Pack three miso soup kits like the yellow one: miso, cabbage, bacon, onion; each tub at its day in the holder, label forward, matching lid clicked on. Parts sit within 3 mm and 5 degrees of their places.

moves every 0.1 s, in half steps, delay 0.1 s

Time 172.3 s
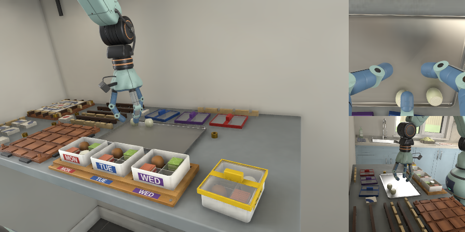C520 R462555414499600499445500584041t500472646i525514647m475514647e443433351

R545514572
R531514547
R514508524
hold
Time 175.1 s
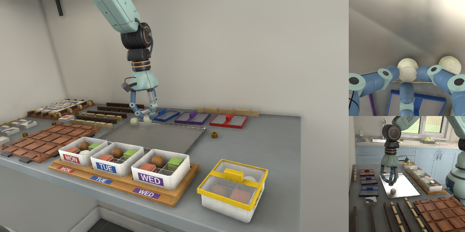C520 R471558425500600500445500584017t500481647i517512647m491505644e448444361

R489476388
R488486384
R485490383
R486490380
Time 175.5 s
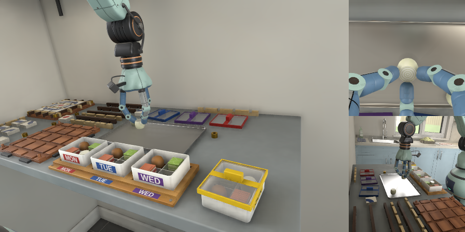C520 R468553401500600501445500584017t500481647i517512647m491505644e445431346

R485490383
R487492385
R488498386
R489506394
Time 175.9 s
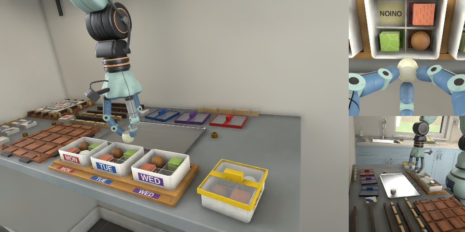C520 R465552375500600501445499584017t500481647i517512647m491505644e441421330

R491518425i495491496
R495528458
R497520484
hold
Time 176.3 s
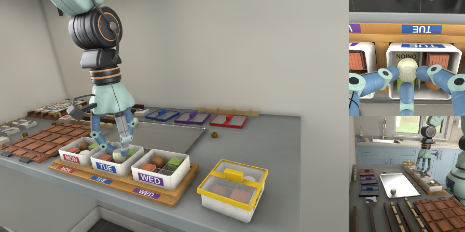C520 R464556361500600500445500584017t500481647i517512647m491505643e440418324

hold
R502502499
R503504497t500505498i496494498
Rt500502499i499498499
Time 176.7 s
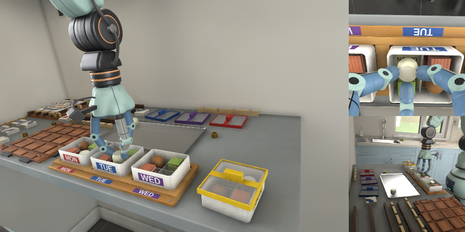C520 R464556361500600500445500584017t500481647i518511647m491505643e440419324

Rt500499500i501501500m499501500
Rt500497500i503501500m497502500
Rt500495500i504502500m495503501
Rt500490499i508504499m488507502
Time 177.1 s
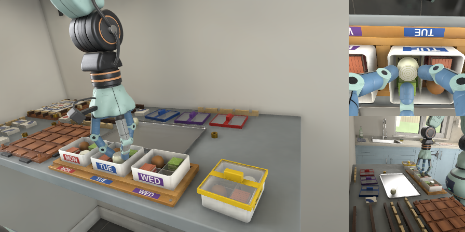C520 R464556361500600500445500584022t500479647i520513648m490506643e441419324

Rt500492499i505502499m488507502
Rt500496499m490506502
Ri500499500
Rt500501500m497502501
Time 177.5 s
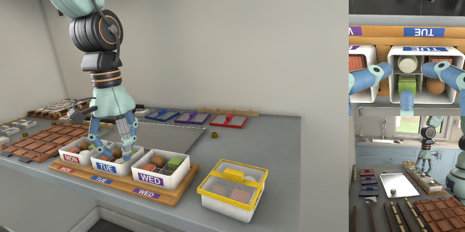C520 R464556361500600500445500584040t500471646i525515647m478513646e441419324

hold
hold
R498490520
R497482544
R493486575
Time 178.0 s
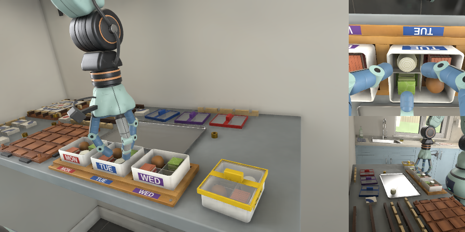C520 R464556362500600500445500584041t500472646i525514647m476514646e440419324

R492496602
R491502616
R489504620
R491506616
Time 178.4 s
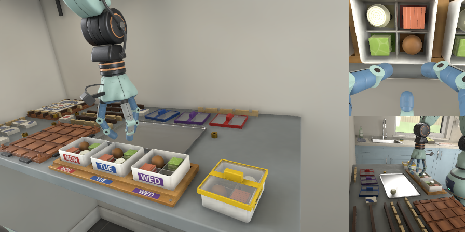C520 R462554383500600499445501584041t500472646i525514647m476514646e441423334

R491506616
R489506617
R489506614
R491506616
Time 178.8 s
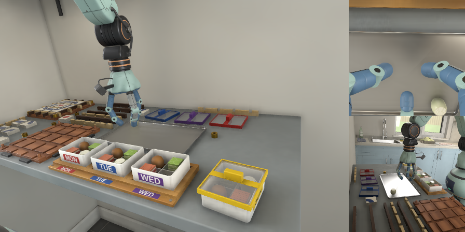C520 R460555408500600499445501584041t500472646i525514647m476514646e442432349

R491508610
R492512586
R496512555
R497506528
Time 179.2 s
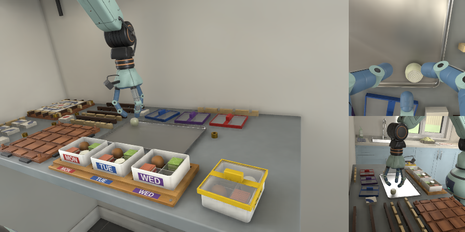C520 R457556431500600499445501584041t500472646i525514647m476514646e442443363

R499502508
hold
hold
hold
